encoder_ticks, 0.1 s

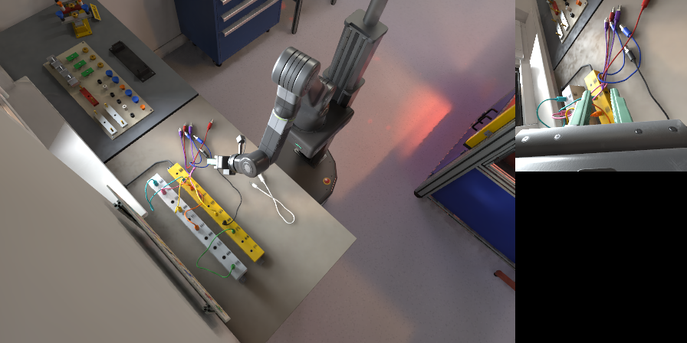R joints -10 42 115 -79 50 25, 515 -100 164, 24 -72 -65, -71 32 -62, 28. Torso joints 507. Base. Camera 808 355 1302, -31 -25 -92, -71 71 5
1932,2531,3357,1149,2613,2337,28,507,0,0,2048

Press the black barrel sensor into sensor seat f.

1967,2551,3340,1196,2635,2108,28,507,0,0,2048
